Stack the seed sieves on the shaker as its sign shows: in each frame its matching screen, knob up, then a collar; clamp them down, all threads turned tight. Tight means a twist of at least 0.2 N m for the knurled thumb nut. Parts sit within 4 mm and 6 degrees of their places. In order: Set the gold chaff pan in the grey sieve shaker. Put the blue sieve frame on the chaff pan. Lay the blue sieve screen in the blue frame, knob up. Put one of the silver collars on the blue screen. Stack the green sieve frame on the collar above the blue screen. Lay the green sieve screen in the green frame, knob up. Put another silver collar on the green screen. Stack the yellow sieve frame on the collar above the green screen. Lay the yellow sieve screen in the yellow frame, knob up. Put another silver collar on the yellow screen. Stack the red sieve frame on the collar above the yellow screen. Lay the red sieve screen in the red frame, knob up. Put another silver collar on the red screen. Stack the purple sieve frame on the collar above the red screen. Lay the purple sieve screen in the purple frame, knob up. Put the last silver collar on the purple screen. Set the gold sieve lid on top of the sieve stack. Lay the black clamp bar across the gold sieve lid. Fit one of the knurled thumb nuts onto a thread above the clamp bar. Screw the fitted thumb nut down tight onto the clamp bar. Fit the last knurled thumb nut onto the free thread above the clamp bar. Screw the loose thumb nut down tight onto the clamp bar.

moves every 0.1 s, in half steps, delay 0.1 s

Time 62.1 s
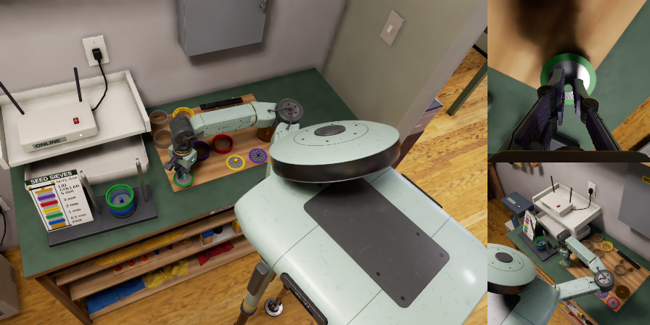C553 R475778437500600500582500443010e561722464

R475460425
R469462410
R463464402500500500500
R459468403
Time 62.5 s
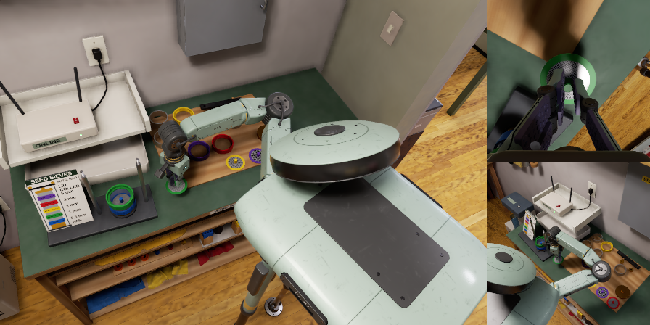C553 R468769419500600501582500443010e547713464

R455468401
R452468406
R445468413
R432468423
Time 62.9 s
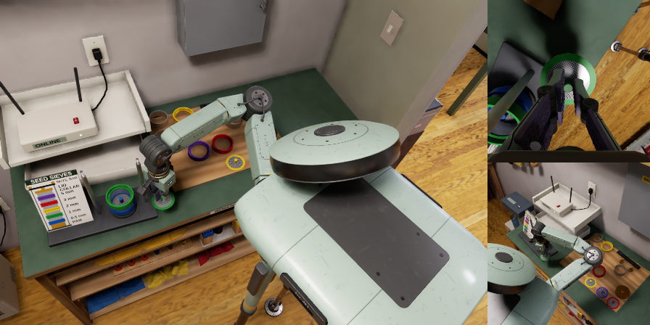C553 R459763400500600501582500443010e526705459

R422470439
R416476466
R415480496
R415488529
